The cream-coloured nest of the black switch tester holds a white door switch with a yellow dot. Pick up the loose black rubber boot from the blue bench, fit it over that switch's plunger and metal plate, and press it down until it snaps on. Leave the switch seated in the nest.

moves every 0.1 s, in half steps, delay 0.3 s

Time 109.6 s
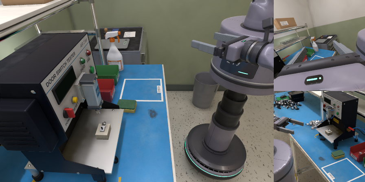C538 R562561398447507584585500553110e604478357

hold
R500502500
R500510500e500510500
R500518500e500518500
R500526500e501526502
R500534500e501534502
R500542500e500542500
R500548500e498548497
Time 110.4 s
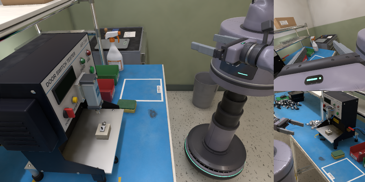C538 R562564398447507584585500553110e604482357

R500550500e499550496
R500548500e499546498
R500546500e499544498
R500540500e500540500
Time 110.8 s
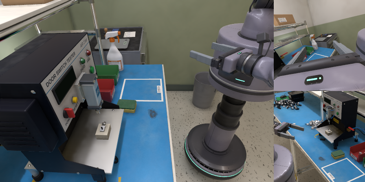C538 R562575398447507584585500553110e604492356

R500540500e500538500
R500538500e500538500
R500538500e500538500
R500538500e501536502
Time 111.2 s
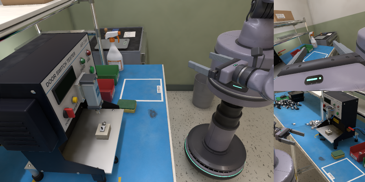C538 R562583398447507584585500553110e604502356

R500540500e500540500
R500540500e500540500
R500538500e500538500
R500538500e500538500
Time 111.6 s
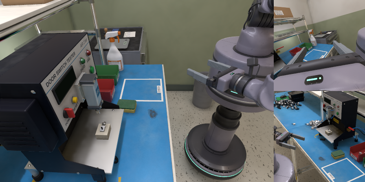C538 R562592398447507584585500553110e604510356

R500538500e500538500
R500536500e501536502
R500538500e501538502
R500542500e500542500
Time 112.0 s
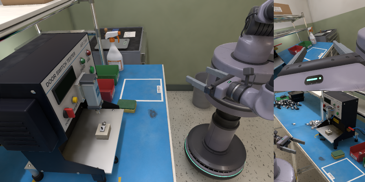C538 R562601398447507584585500553110e604519356

R500542500e500542500
R500540500e500540500
R500538500e500538500
R500538500e500538500
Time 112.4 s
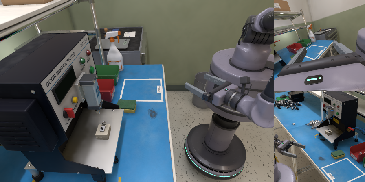C538 R562609398447507584585500553110e604527356

R500540500e500538500
R500540500e500540500
R500538500e501538502
R500536500e501536502
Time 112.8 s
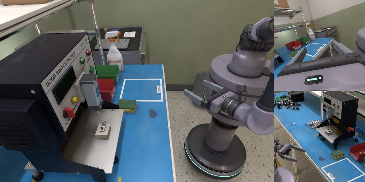C538 R562618398447507584585500553110e604536356

R500532500e501532504
R500524500e502524506
R500514500
hold
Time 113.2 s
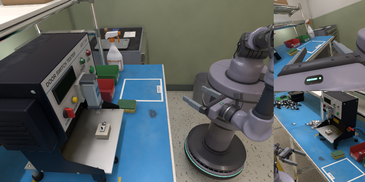C538 R562626398447507584585500553110e604544356

hold
hold
R497502499
R485502488499494498500
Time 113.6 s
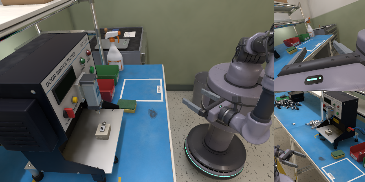C538 R562628398447507584585500553110e604545357

R471500476498486494460
R452500462496476491460
R437500451495468489460
R429500442497466488500
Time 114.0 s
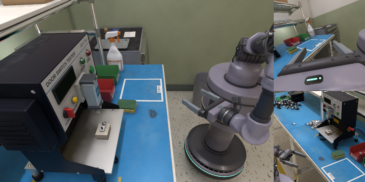C538 R558628396443509582582498557110e604545357

R428500437497464488466
R428500437494462487500
R428500437494460487500
R430500436494462487500
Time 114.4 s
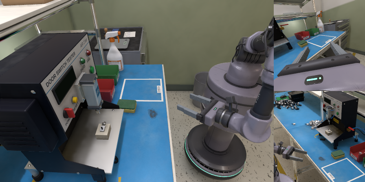C538 R546628386429516569569494572066e603541360

R430500436494462487500
R430500436494460487500
R431500438494462487500
R435502440495462486500
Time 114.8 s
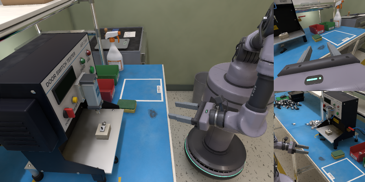C538 R528628371414527544544492590064e600535366

R437504443495462486500
R440506447494462487500
R441508446494460487500
R441512448494462487500
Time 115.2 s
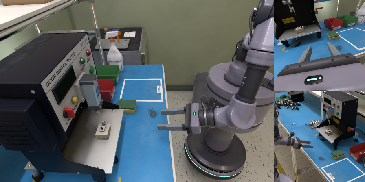C538 R515629360409536523521491597064e595532373

R440514451494464487500
R429520449495468489500
R421528448495472489500
R425530454496476491500
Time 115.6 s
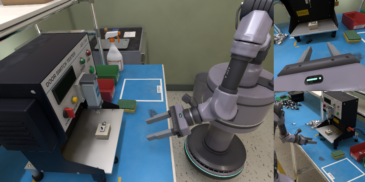C538 R502631348410544498495494600064e587531379

R440528468495480493500
R458522480497484495500
R472516488498488497500
R486508493
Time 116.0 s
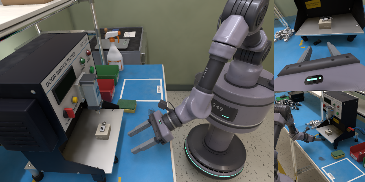C538 R485638338416550479475498597064e577538382

R494504495
hold
hold
R498500501
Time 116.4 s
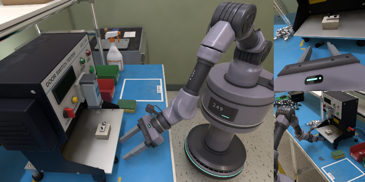C538 R481640336418551475470499595064e574541382

hold
hold
hold
R486508497
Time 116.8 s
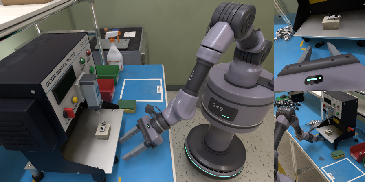C538 R481640336418551475470500595064e574541382

R471516493
R464522490499500498500
R467520491
R472516490
R477514491
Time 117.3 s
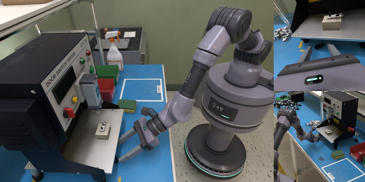C538 R475644335418552475470500596064e571545382

R485510496
hold
R497502499
hold
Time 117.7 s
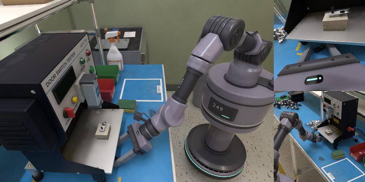C538 R470646333418552475470500595064e568550381

hold
R499500498500500500476
hold
hold
hold
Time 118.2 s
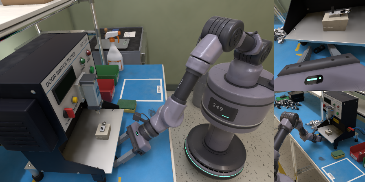C538 R470646333418552475470500595064e568551381

hold
hold
hold
hold
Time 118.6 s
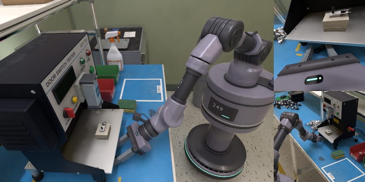C538 R470646333418552475470500595050e568551381

R515494504503498498500
R531488510505496494500
R541484513512490489500
R543488517520484484500
R544492518523480480500
R543496517520476479500
R542498515518474480500
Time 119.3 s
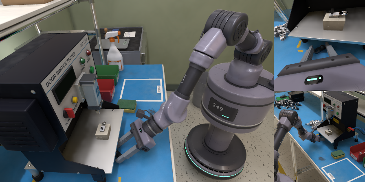C538 R477644335423558474465495593050e572542384

R539500515517472479500
R535502515515472480500
R533504516511472480500
R531502513506468481500
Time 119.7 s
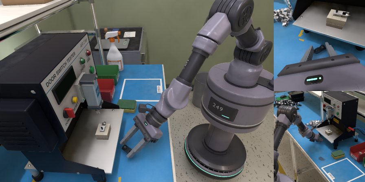C538 R486643339436571471448488585050e574535389

R530500511503466483500
R526500509498464487500
R524500508495464486500
R523498509492464488500
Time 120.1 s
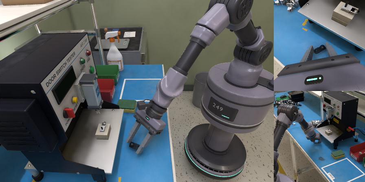C538 R493643342453581465429490570050e574532395

R523498509490464490500
R522498507487466492500
R520500508484466494500
R520498508482466498500
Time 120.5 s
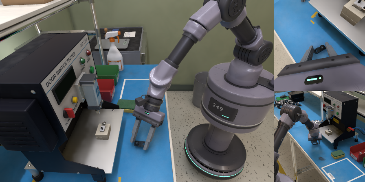C538 R499643344473583450412500547050e571532401

R520496508480468499500
R520498508478470500500
R518498509475470502500
R518498509475472505500
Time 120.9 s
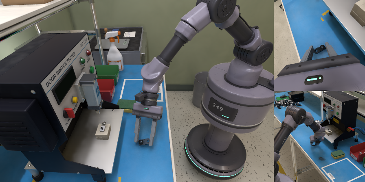C538 R503643345487577438404505527050e566535406

R518498509473474506500
R518500509472476509500
R516502509472478509500
R514510507479484505500
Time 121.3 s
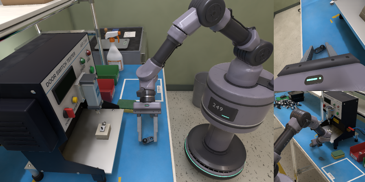C538 R507642347500564423400504503050e561541412

R512520507488492501500
R508518504494496499500
R501512502497498499513
R500506500
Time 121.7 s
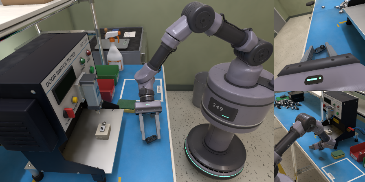C538 R510645349507552415400500492050e556547415

R500502500
hold
hold
hold
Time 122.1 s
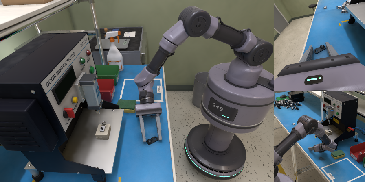C538 R511646349508551414400500491063e555549415

R498492508503508498500
R495484518507514495500
R497476524510522493500
R500476524512528489500
R504482517515530490500
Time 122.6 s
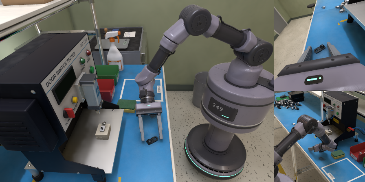C538 R510644351504553415400502496063e557546416

R505490507518530490500
R504496499519530489500
R506496498519532489500
R507496500520532491500
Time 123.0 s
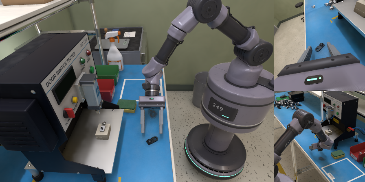C538 R511641355490561422402508519063e564534416

R509498499520532494500
R507498500521532495500
R506498498522532497500
R506498498521532498500
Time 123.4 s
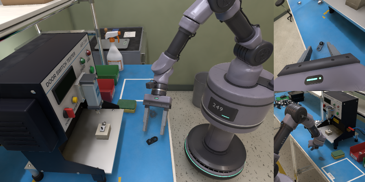C538 R512640355477572435410511543063e573526411

R507498495519532499500
R505500494520534501500
R504500492518534502500
R503500493515528504500
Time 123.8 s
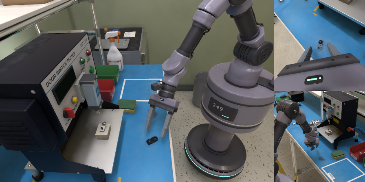C538 R513639354465581453424505565063e581521405

R501500494512522504500
R501500494511520502500
R503500493511524502500
R503500493513530505500
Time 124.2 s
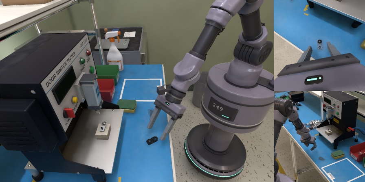C538 R514639353456585471439495579063e587519399

R500500493513534508500
R497498492511536509500
R498498494511536509500
R500498493511536509500
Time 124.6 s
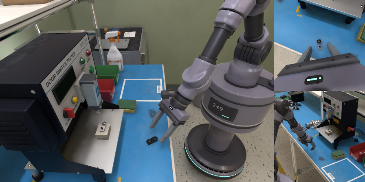C538 R514639352447584491461485591063e589521393

R498498494508536509500
R498500494507536510500
R498500494506536513500
R498498494503536512500
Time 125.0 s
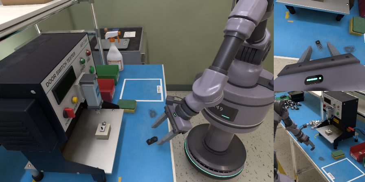C538 R514639351443582509485478596063e591525384

R497498495503536512500
R494498495501536512500
R495498493499536513500
R498498497499536513500
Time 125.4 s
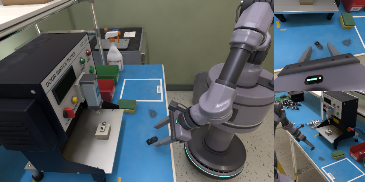C538 R514638350441576528513475596063e590532376

R499498498498536511500
R499500498497534509500
R499500498497534509500
R499498498495536511500
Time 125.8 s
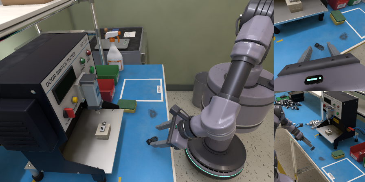C538 R513638349446572544544480587063e588539370

R497498499493536512500
R497498499492536510500
R499500498492534510500
R499500496491534508500
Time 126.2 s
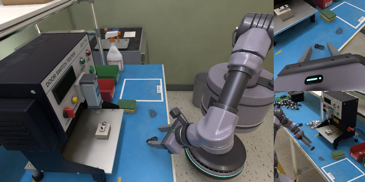C538 R513638349453570554565486575063e586547366

R498498497491530508500
R496500498493526507500
R499500498493520505500
R499500498497512502500
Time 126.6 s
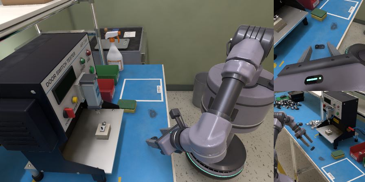C538 R513637348463571560584497555063e583554364

R500498500498506501500
R500500500498504501500
hold
hold
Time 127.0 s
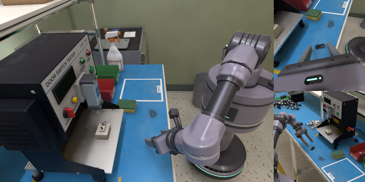C538 R513637348467572561588499548063e581558364

R498502501
R497514507
R495526513
R491532518
R489530520501502502500
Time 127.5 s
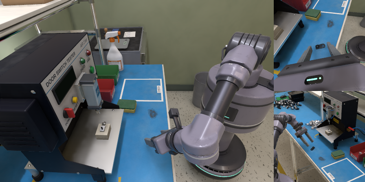C538 R512638348468572561588500547063e580558364

R490526517
R492520513500500500500
R497512509
R498506504
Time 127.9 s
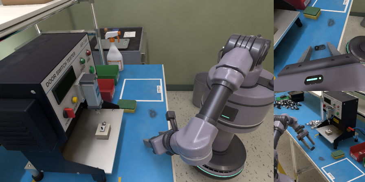C538 R510644352468572562589500546063e578560364

hold
R500500500
R500500500500500500476
R500500500
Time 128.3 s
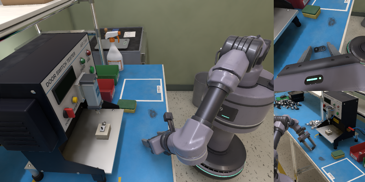C538 R510647353468572562589500546063e578561365

hold
hold
hold
hold
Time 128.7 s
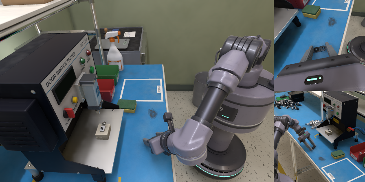C538 R510647353468572562589500546049e578561365

R494488499500492500500
R489476498502484499500
R482462498502478499500
R473452496504470499500
R468448495504466499500
R465448495504466499500
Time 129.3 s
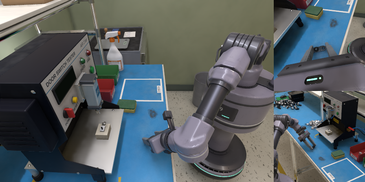C538 R507642353462571559583499555049e579555366

R462452494504464499500
R458454495504464499500
R455456494504464499500
R451458492504464499500
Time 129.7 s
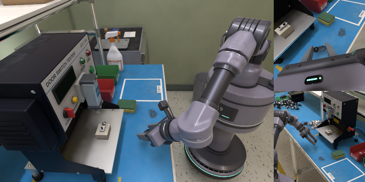C538 R500631352448570549566496575049e581545371

R446460491503464501500
R441462492503464501500
R437466492504462499500
R437470492503464501500
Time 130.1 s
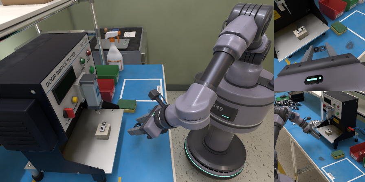C538 R489622351438569536544493590049e581538377

R442478493502470499500
R452484494502476499500
R465490495500482500500
R478494496499488503500
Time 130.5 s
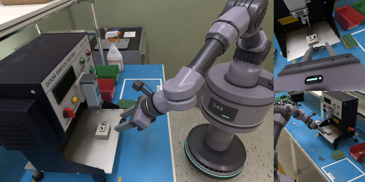C538 R477616349431569523522489597049e578536382

R487496499
R494498499500498500500
R497500499
hold
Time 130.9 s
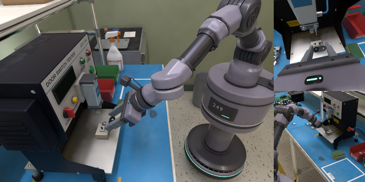C538 R470614349429569516511489599049e577537384

hold
hold
hold
hold
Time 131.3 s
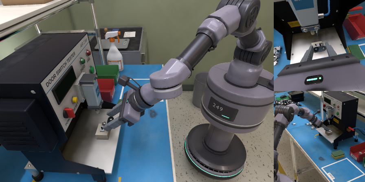C538 R470614349429569515510489599049e576537384

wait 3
R493498500499498498500
R486496500496498498500
R476498500496498498500
R471500500496498498500
R474504501
R481506501
R488508501500498500500
